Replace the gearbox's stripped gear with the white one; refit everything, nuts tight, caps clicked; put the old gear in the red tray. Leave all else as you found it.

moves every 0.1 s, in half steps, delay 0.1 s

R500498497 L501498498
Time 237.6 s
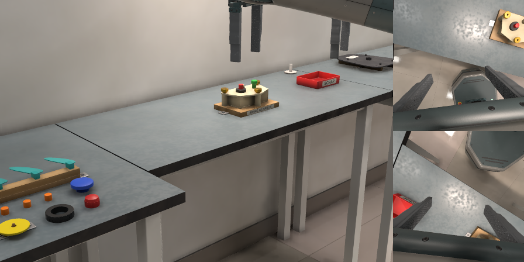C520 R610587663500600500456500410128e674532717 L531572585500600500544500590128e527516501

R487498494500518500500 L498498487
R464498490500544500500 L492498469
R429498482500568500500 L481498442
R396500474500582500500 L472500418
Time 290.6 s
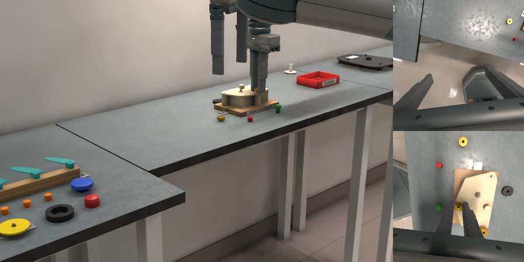C520 R545611643500600500425500567020e615538693 L519572551500600500544500590128e532520469

R503500500500346500500e498502499
R503500500500346500500
R503500500500346500500
R503500500500344500500
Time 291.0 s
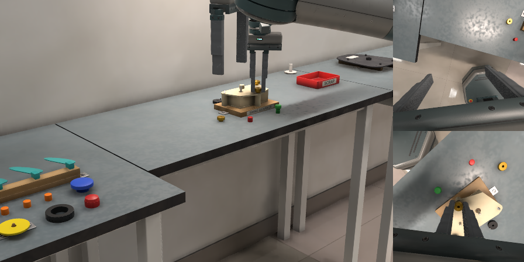C520 R545611643500600500401500489020e615538693 L519572551500600500544500590128e532520469

R503500500500344500500
R503500500500346500500
R503500500500346500500
R503500500500346500500e497500497
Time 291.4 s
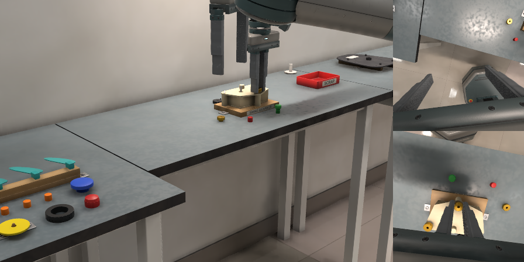C520 R545611643499600500441500419020e615539693 L519572551500600500544500590128e532520469

R503500500501346498500
R503500500501354498500
R503500500501392498500
R503500500500436500500
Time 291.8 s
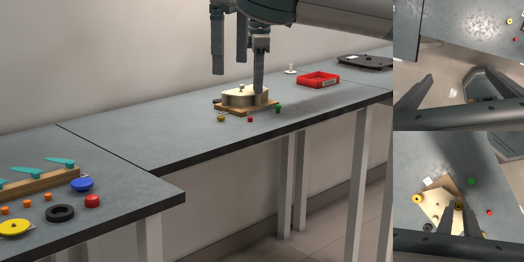C520 R545611643500600500519500402020e615539693 L519572551500600500544500590128e532520469

hold
hold
hold
hold
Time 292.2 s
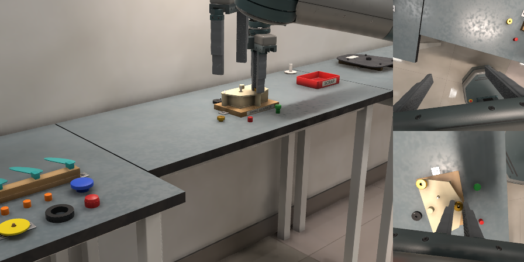C520 R545611643500600500537500407020e615539693 L519572551500600500544500590128e532520469

R503500500500514500510
R503500500500532500500
R503500500500570500500
R503498500500606500500
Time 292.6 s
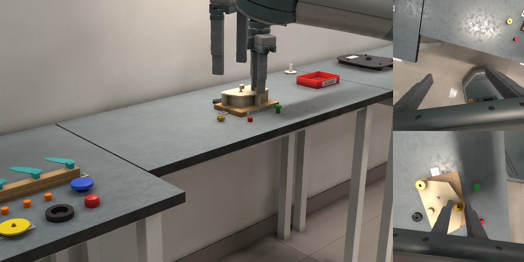C520 R545611643500600500528500404030e615539693 L519572551500600500544500590128e532520469

R503498500500634500500
R503498500500646500500
R502498501500652500500e497496497
R502498501500654500500
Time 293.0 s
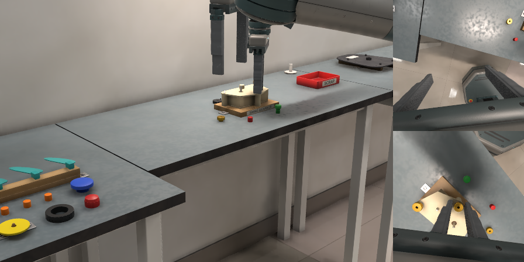C520 R546611643500600500460500408030e615540693 L519572551500600500544500590128e532520469

R500498500500654500500
R501498498500654500500
R501498498500654500500
R503498500500654500500e497496497
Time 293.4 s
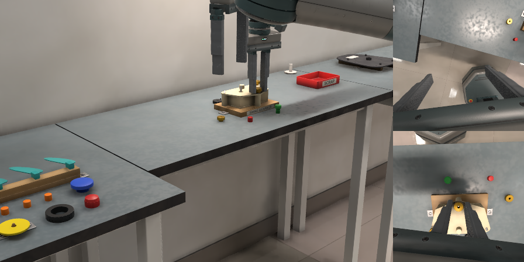C520 R545611643500600500405500468030e615539693 L519572551500600500544500590128e532520469

R503498500500654500500
R503498500500654500500
R503498500500654500500
R502498501500654500500
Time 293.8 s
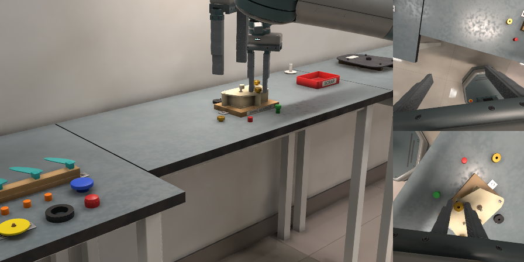C520 R545611643500600500413500549030e615538693 L519572551500600500544500590128e532520469

R502498501502654501500e497496497
R502498501502654501500
R503498500502654501500
R501498498500654500500
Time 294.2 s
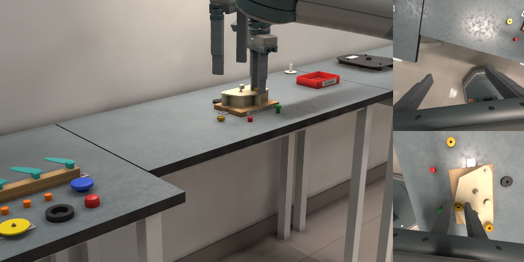C520 R545611643500600500478500597030e615537693 L519572551500600500544500590128e532520469

R503498500500654500500e495496496
R503498500500654500500
R503498500500654500500
R503498500500646500500
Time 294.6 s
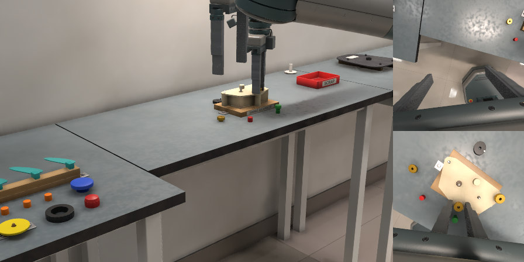C520 R545611643500600500548500587030e615537693 L519572551500600500544500590128e532520469

R502498501500608500500
R502498501500564500500
hold
hold
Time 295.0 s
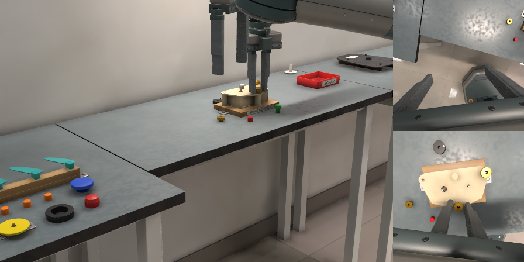C520 R545611643500600500592500538030e615537693 L519572551500600500544500590128e532520469

hold
hold
R503498500500486500470
R501498498500468500500e497498497
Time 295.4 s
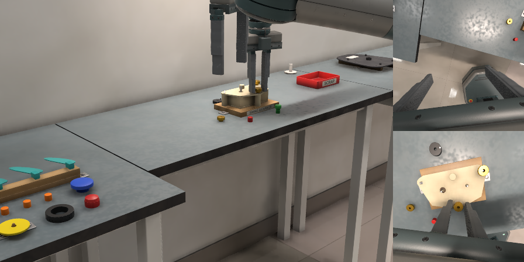C520 R545611643500600500593500538024e615537693 L519572551500600500544500590128e532520469

R501498498500430500500
R503498500500394500500
R503498500500366500500
R503498500500354500500
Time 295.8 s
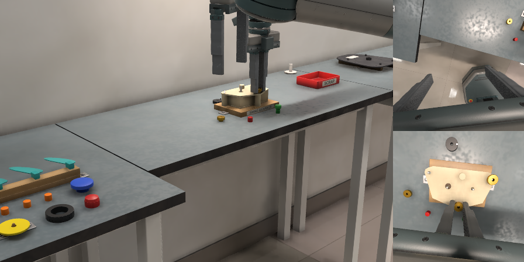C520 R545611643500600500565500576020e615537693 L519572551500600500544500590128e532520469

R503500500500348500500
R503500500500346500500e498506499
R503500500499346502500
R503500500499346502500
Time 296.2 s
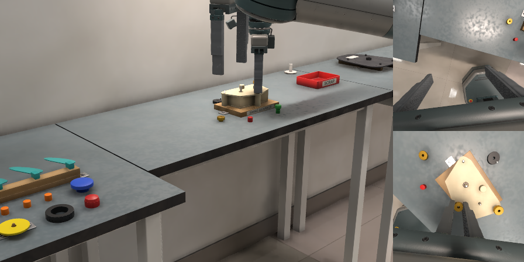C520 R545611643500600500489500599020e615537693 L519572551500600500544500590128e532520469

R503500500500346500500
R503500500500346500500
R503500500500346500500e495502496
R503500500500346500500
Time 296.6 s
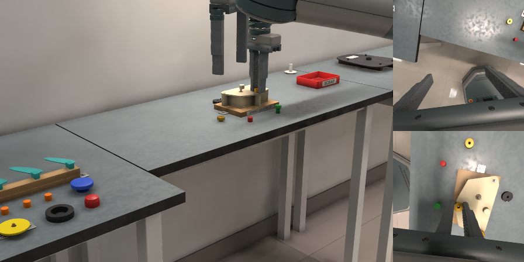C520 R545611643500600500419500558020e615538693 L519572551500600500544500590128e532520469

R503500500500346500500
R503500500500346500500
R503500500500346500500
R503500500500346500500
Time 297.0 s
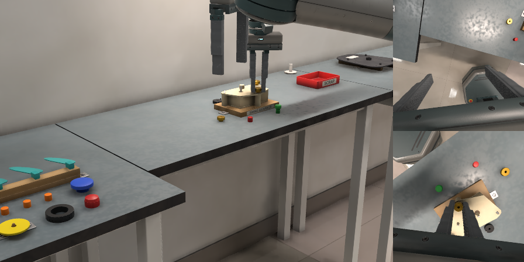C520 R545611643500600500402500479020e615539693 L519572551500600500544500590128e532520469

R503500500500346500500
R503500500500344500500e498502499
R502500501500344500500
R502500501500346500500
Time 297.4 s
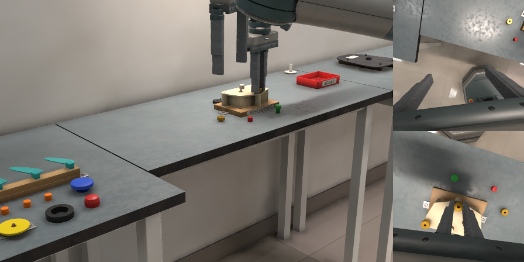C520 R545611643500600500451500413020e615539693 L519572551500600500544500590128e532520469

R503500500500346500500
R503500500500354500500
R503500500500392500500
R503500500500436500500
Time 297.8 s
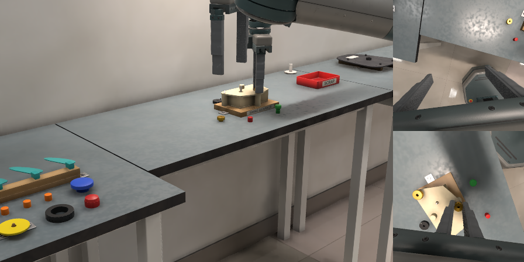C520 R545611643500600500526500403020e615540693 L519572551500600500544500590128e532520469

hold
hold
hold
hold
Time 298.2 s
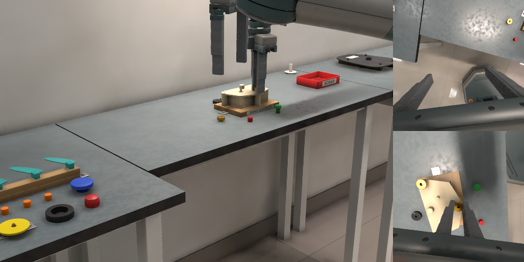C520 R545611643500600500537500407020e615540693 L519572551500600500544500590128e532520469

R503500500500514500510
R503500500500532500500
R500498500500570500500e495498496
R500498500500606500500
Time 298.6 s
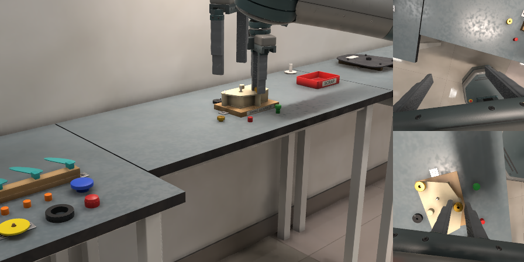C520 R546611643500600500524500403030e615540693 L519572551500600500544500590128e532520469

R500498500500634500500
R503498500500646500500
R503498500500652500500e497498497
R503498500500654500500
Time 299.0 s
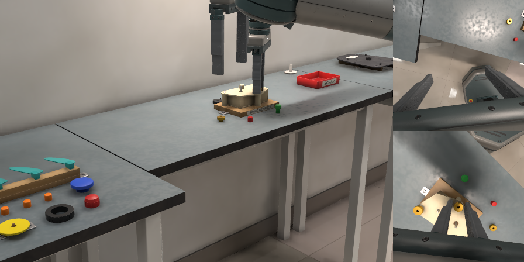C520 R545611643500600500451500413030e615540693 L519572551500600500544500590128e532520469

R503498500500654500500
R503498500500654500500
R503498500500654500500e497498497
R502498501500654500500
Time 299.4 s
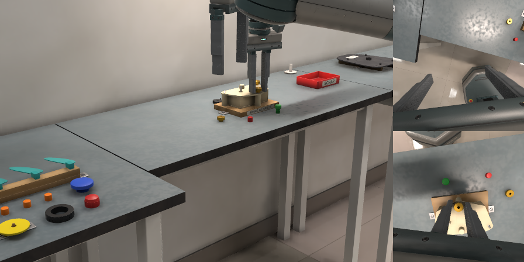C520 R546611643500600500403500478030e615539693 L519572551500600500544500590128e532520469

R500498500500654500500
R500498500502654501500
R501498498502654501500e497496497
R503498500502654501500
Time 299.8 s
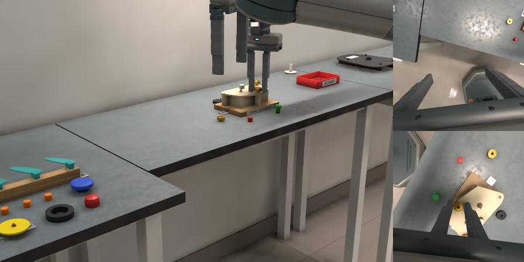C520 R545611643500600500418500557030e615538693 L519572551500600500544500590128e532520469

R503498500499654502500
R503498500499654502500e497496497
R503498500500654500500
R502498501500654500500
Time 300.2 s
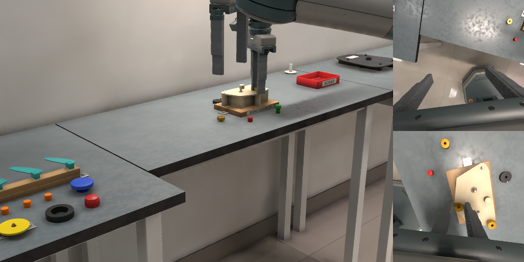C520 R545611643500600500488500599030e615537693 L519572551500600500544500590128e532520469

R502498501500654500500
R502498501500654500500
R503496500500654500500e495494496
R503494500500648500500
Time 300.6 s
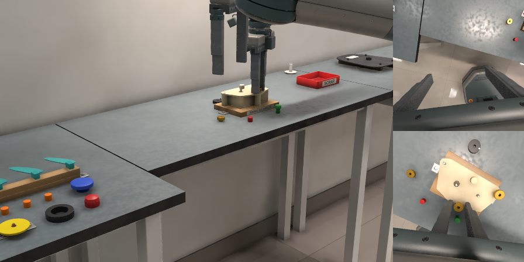C520 R545611643500600500565500576030e615537693 L519572551500600500544500590128e532520469

R503494500500608500500
R503496500500564500500
hold
hold
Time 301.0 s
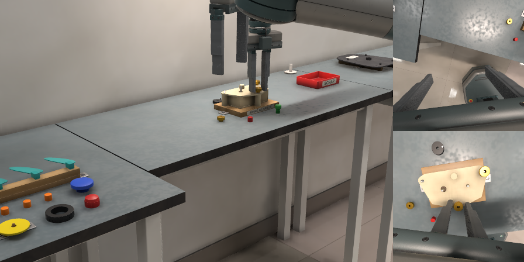C520 R545610643500600500593500538030e615536693 L519572551500600500544500590128e532520469

hold
hold
R501498498500486500470
R501498498500470500500
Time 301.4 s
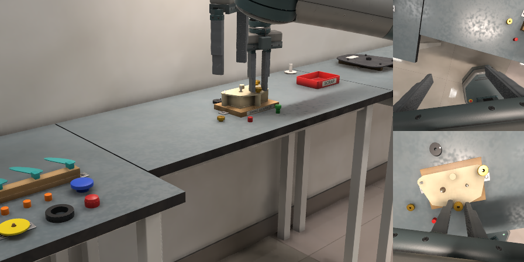C520 R545610643500600500593500538020e615536693 L519572551500600500544500590128e532520469

R503498500500434500500
R503498500500400500500
R503498500500374500500
R503498500500362500500e497504497
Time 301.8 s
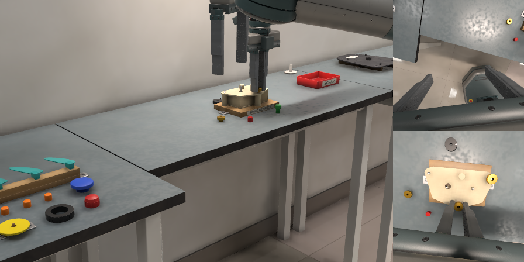C520 R545610643500600500567500574020e615537693 L519572551500600500544500590128e532520469

R503498500500358500500
R503498500500358500500
R503498500500358500500
R503498500500356500500
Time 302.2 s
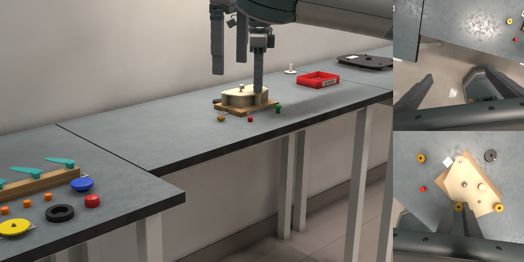C520 R545610643500600500497500600020e615537693 L519572551500600500544500590128e532520469

R503498500500356500500
R503498500500356500500e498502499
R503498500500356500500
R503500500500356500500
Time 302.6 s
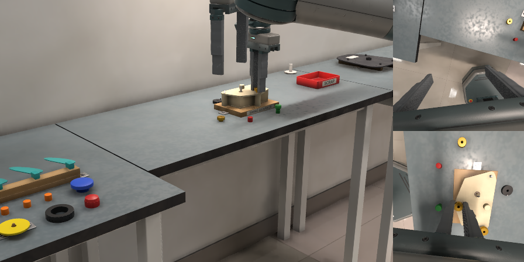C520 R545610643500600500428500569020e615538693 L519572551500600500544500590128e532520469

R503500500500356500500
R503500500500356500500
R503500500500356500500
R503500500500356500500
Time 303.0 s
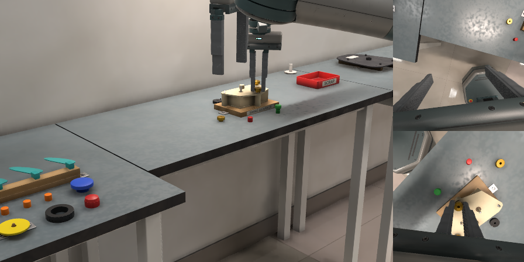C520 R545610643500600500400500498020e615539693 L519572551500600500544500590128e532520469

R503500500500358500500e498502499
R503500500500358500500
R503500500500358500500
R503498500500356500500
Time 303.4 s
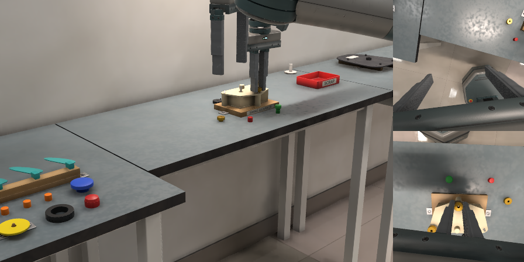C520 R545610643500600500423500436020e615539693 L519572551500600500544500590128e532520469

R503496500500356500500
R503492500500362500500
R503490500500400500500
R502492501500442500500
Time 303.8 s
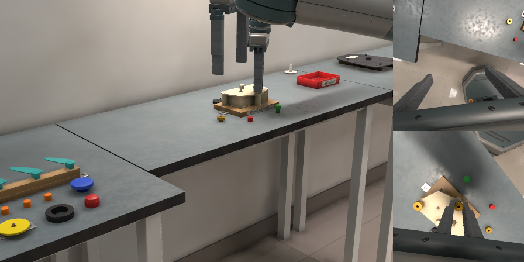C520 R546610643500600500496500400020e615539693 L519572551500600500544500590128e532520469

hold
hold
hold
hold
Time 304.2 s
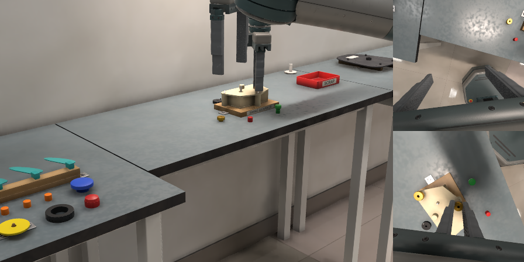C520 R545609643500600500506500400020e615539693 L519572551500600500544500590128e532520469

R501488498500542500500
R503480497500582500500e494486495
R503480487500618500500e491484492
R508486475500630500500e489484488
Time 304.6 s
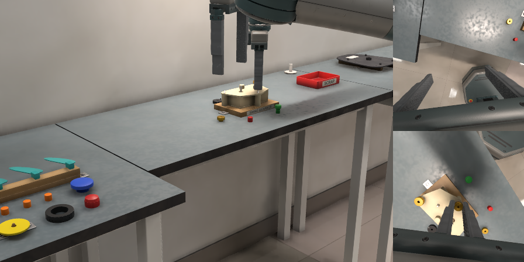C520 R545607643500600500473500404020e615538693 L519572551500600500544500590128e532520469

R511502462500634500500
R512514455500636500500
R512524452500638500500
R512532452500638500500
